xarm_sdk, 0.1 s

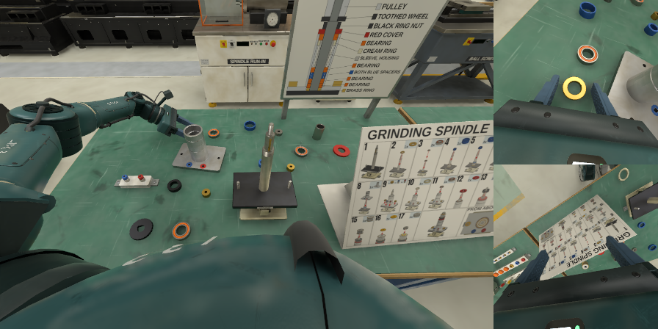R 386 -306 391, 0 0 -100, 0 100 0, 110. L 602 375 18, 33 -67 -67, -89 -45 0, 61. Base. Head 15 50. Camera 103 20 502, 62 17 -77, 26 -97 0
right.set_servo_cartesian([386.1, -306.0, 391.0, -180.0, 0.0, 180.0])
right.set_gripper_position(850)
left.set_servo_cartesian([602.1, 375.2, 18.0, 179.7, -48.2, -63.2])
left.set_gripper_position(474)
base.move(0.0, 0.0, 0.0)
head.move(15.1, 50.0)

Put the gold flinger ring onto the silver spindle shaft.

right.set_servo_cartesian([386.2, -306.0, 391.0, -180.0, 0.0, 180.0])
left.set_servo_cartesian([603.0, 375.1, 17.6, 179.7, -48.2, -63.2])
left.set_gripper_position(317)
base.move(-0.3, 0.1, 0.0)
